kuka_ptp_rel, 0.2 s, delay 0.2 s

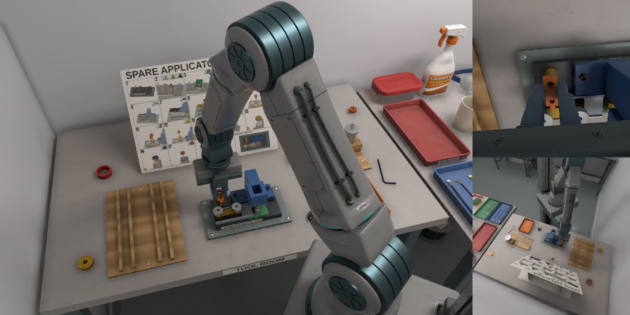R joints 18 31 -9 123 11 27 14, 435 -185 875, 0 0 -100, -77 -64 0, 15. Torso joints 538. Base. Camera 102 371 1677, 31 -62 -72, -90 -43 -2

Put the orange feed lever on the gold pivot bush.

PTP_REL {A1 -0.02, A2 0.35, A3 -0.02, A4 0.01, A5 0.27, A6 -0.36, A7 0.32}
GRIP(0.4)
